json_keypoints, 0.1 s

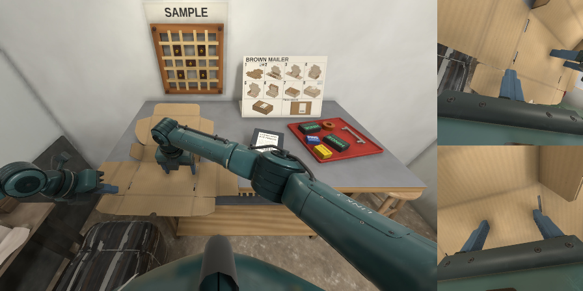R 512 138 866, 17 -1 -99, -4 -100 0, 85. L 413 328 893, 43 -36 -83, 11 -89 44, 0. Base. Head 0 42. Camera 110 -2 1351, 74 0 -67, 0 -100 0
{"right": {"points": [491.6, 139.2, 984.3, 514.3, 190.9, 866.0, 510.1, 85.6, 866.1]}, "left": {"points": [361.7, 370.9, 992.6, 413.9, 319.2, 897.2, 411.6, 337.0, 888.4]}, "base": [0.0, 0.0, 0.000], "head": [-0.001, 0.735]}

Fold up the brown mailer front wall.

{"right": {"points": [491.8, 139.8, 968.7, 513.4, 191.3, 850.1, 509.2, 85.5, 850.6]}, "left": {"points": [328.3, 355.0, 981.3, 388.6, 307.7, 888.4, 389.6, 326.5, 881.6]}}
